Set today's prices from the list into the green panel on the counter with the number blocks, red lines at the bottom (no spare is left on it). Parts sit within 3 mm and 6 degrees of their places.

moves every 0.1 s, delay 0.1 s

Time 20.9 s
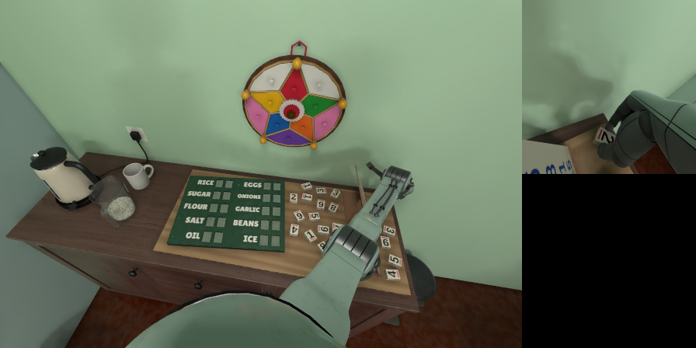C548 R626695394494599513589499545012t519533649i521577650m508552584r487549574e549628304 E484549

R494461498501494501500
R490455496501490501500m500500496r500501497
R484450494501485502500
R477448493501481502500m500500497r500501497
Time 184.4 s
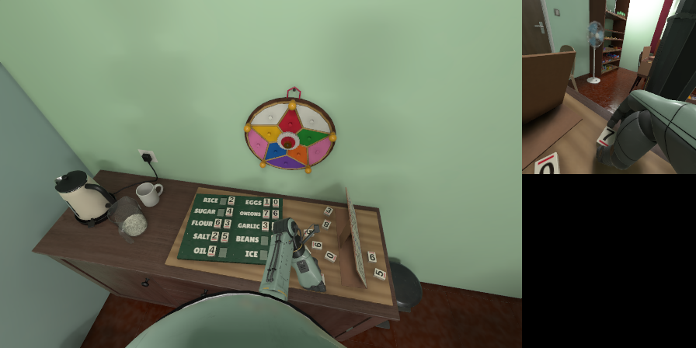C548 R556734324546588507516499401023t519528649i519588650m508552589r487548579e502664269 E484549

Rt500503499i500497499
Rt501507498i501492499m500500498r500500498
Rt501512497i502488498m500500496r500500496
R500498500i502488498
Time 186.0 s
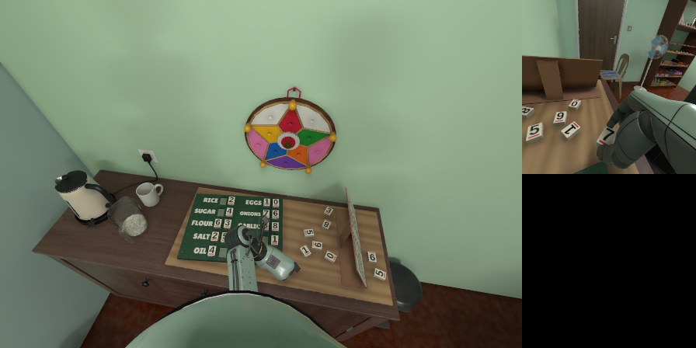C548 R522720336528590534578499438021t519530649i520585650m508553576r487551568e495668250 E484549

R455500516499465502500
R457500516500465501500
R459500515500465501500
R461500514500465501500
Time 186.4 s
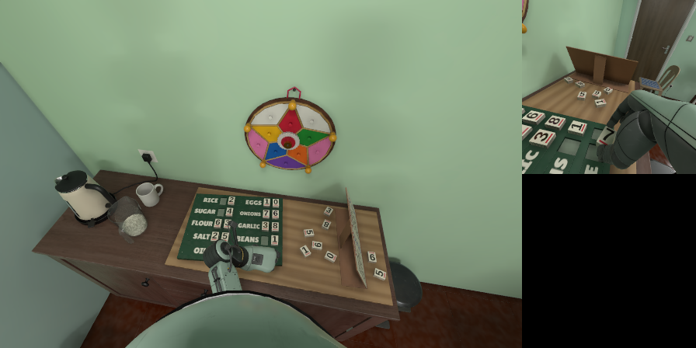C548 R502720343507591542599499486021t520530649i520586650m508554575r487551567e497668241 E484549

R464501512500465501500
R466501511500465501500
R468500510501465501500
R472500508501466501500
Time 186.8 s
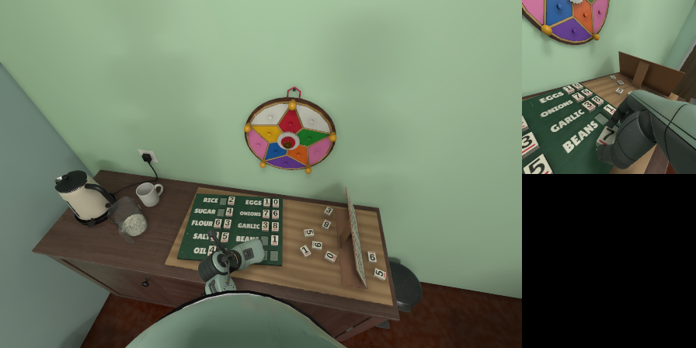C548 R485721348486591538593499537021t520530649i520586650m508554575r487551567e500667233 E484549

R475500507501467501500
R478500506501470502500
R482500505501473502500
R485500503501476502500
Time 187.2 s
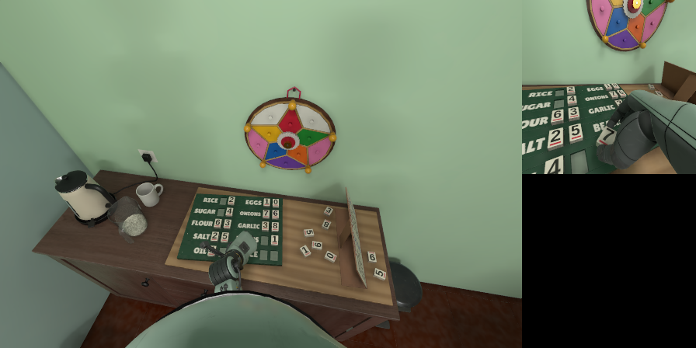C548 R473720350469591527565500576021t520530649i520586650m508554575r487551567e501667228 E484549

R487500503501477502500
R488500502501478502500
R490501502501479502500
R490502502501479502500
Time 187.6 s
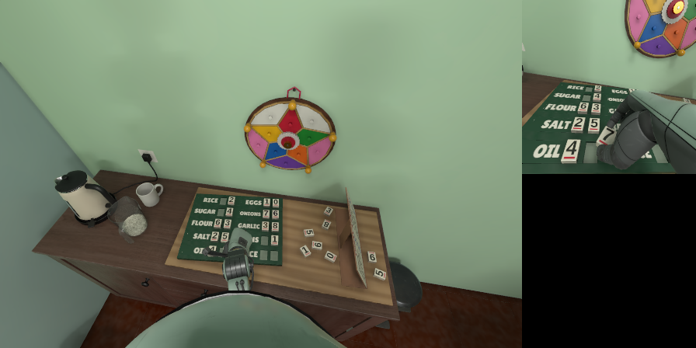C548 R467721351460590516536500593021t520530649i520586650m508554575r487551567e499667227 E484549

R490503502500479502500
R491504501500479502500
R492505500500480502500
R493507500500482502500
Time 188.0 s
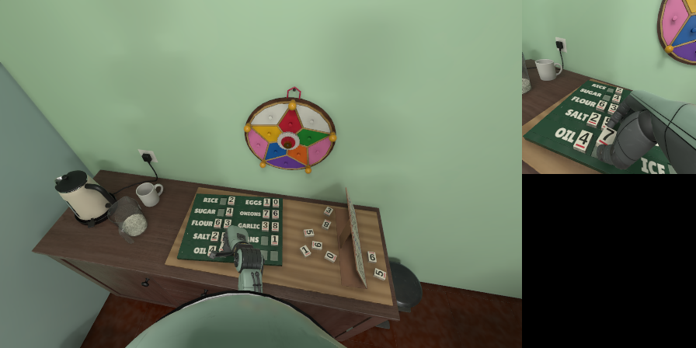C548 R462722350455589502504500600021t520530649i520586650m508554575r487551567e497667232 E484549

R495509500500486501500
R498509500500492501500
R499508500500497501500
R500504500
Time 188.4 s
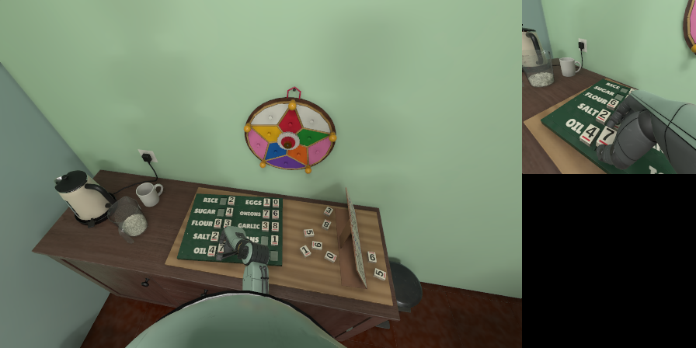C548 R460726350453588494487500599021t520530649i520586650m508554575r487551567e496668238 E484549

hold
R500500500
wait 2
R500502499500501500500
R501505499500502500500
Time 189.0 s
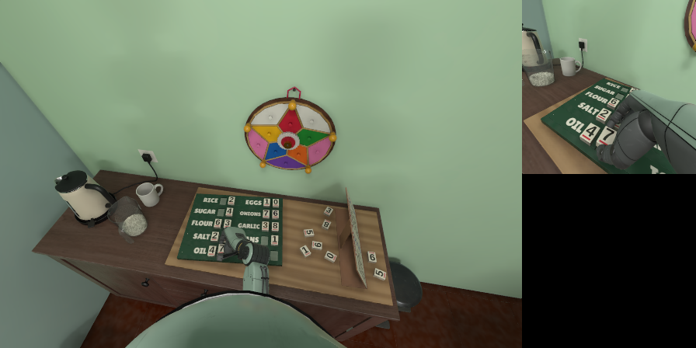C548 R460727350453588494487500599021t520530649i520586650m508554575r487551567e496668238 E484549

R500506499
R500506499
R500506500
R500505500
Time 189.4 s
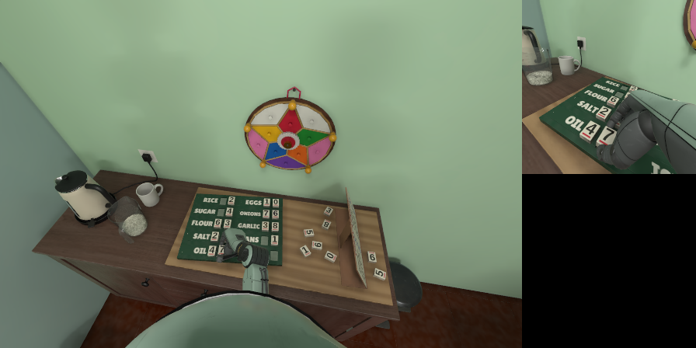C548 R460729350453588495488499599021t520530649i520586650m508554575r487551567e496668238 E484549

hold
R500501500
hold
hold
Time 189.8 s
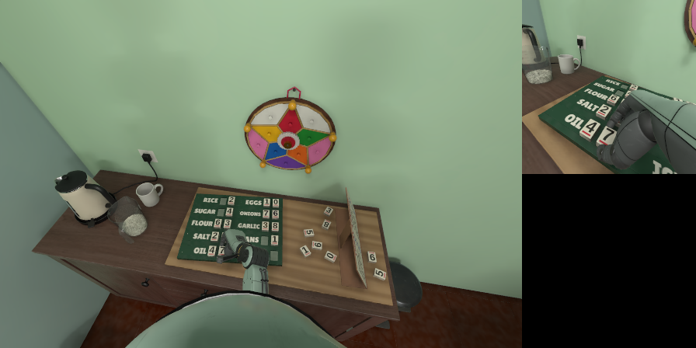C548 R460730350453588495488500599021t520530649i520586650m508554575r487551567e496668238 E484549

hold
Rt501506499i500494499
R500499500t501500500i500499500
Rt500499500i500501500
hold
Rt500499500i501501500
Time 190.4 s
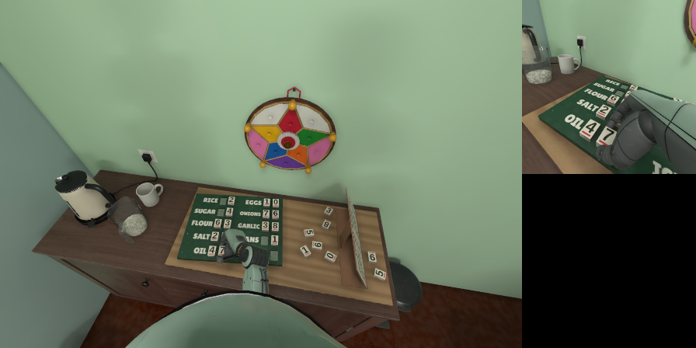C548 R460730350453588495488500599023t520528649i520587650m508554575r487551567e496668238 E484549

Ri500501500
Rt500496500i500504500
Ri500503500
Rt500495500i500502500m500499504r500499503
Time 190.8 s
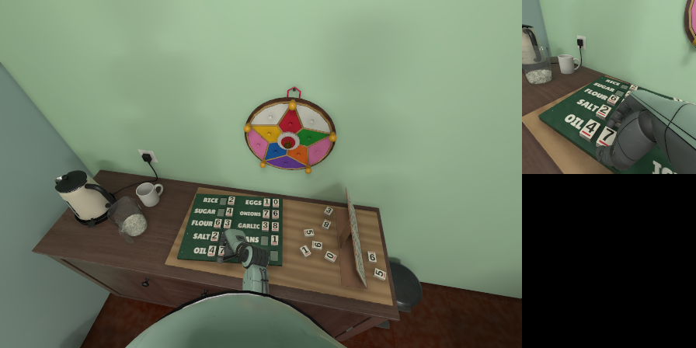C548 R460730350453588495488500599025t520527649i520589650m508554575r487551567e496668238 E484549

Rm500498508r500497507
Ri500499500m500499510r500497508
R500496500m500499508r500498508
R500491500m500500506r500500506
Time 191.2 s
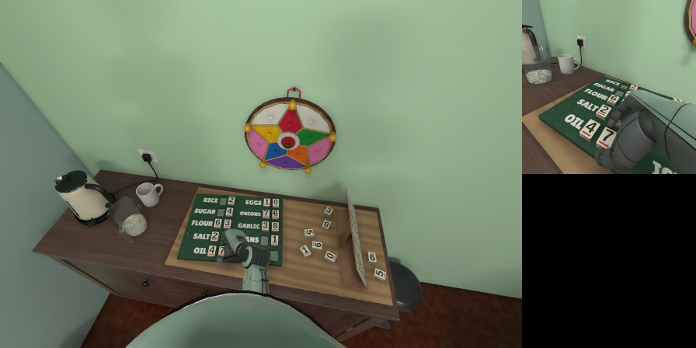C548 R460730350453588495488500599030t520522649i520591650m508552583r487548573e496668238 E484549

R502487499
R505484499500501499500m500501502
R513484498
R523486496500502499500m500500501
